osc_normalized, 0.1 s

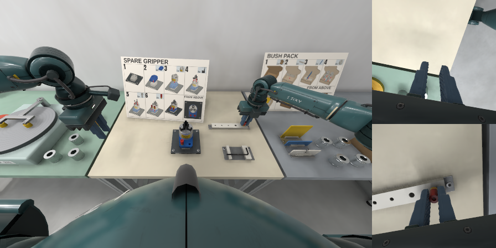R 525 -291 885, 0 0 -100, -1 -100 0, 14. L 359 270 1022, 0 1 -100, -100 0 0, 20. Base. Head 0 48. Camera 108 0 1340, 67 0 -74, 0 -100 0

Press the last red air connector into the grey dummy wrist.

[0.000, 0.003, 0.033, 0.000, 0.000, 0.000, 0.99, 0.000, 0.000, 0.000, 0.000, 0.000, 0.000, 0.64, 0.000, 0.000, 0.000, 0.000, 0.000]
